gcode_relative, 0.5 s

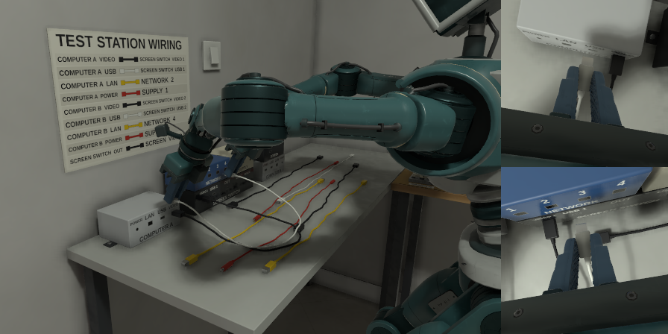R 566 63 114, 49 0 -87, 1 -100 0, 15. L 571 289 109, 49 1 -87, 0 -100 -1, 15. Base. Camera -28 906 420, 51 -81 -27, -84 -54 1

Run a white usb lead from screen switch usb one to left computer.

T1 G91 G1 X5.5 Y-0.1 Z-10.5 A0.0 B0.0 C0.0 S0.0
T2 G91 G1 X3.3 Y0.1 Z-6.6 A0.0 B0.0 C0.0 S0.0
